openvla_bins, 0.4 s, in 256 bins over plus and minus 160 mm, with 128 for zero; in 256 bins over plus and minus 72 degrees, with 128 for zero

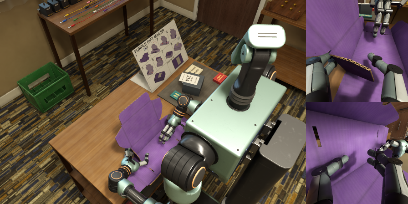R 64 200 1336, -44 88 18, -42 -2 -91, 45, tips 0 -29 143, 12 33 147, -12 33 147. L -64 258 1282, 41 -37 83, 89 37 -27, 63, tips 0 35 146, 12 -49 146, -12 -41 146. Base. Camera 2010, 0 -64 -77

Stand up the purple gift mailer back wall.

128 128 128 128 128 128 172 128 127 128 128 128 128 128 128 128 133 142 135 130 113 142 74 128 121 127 128 136 128 128 136 128 128 128 128
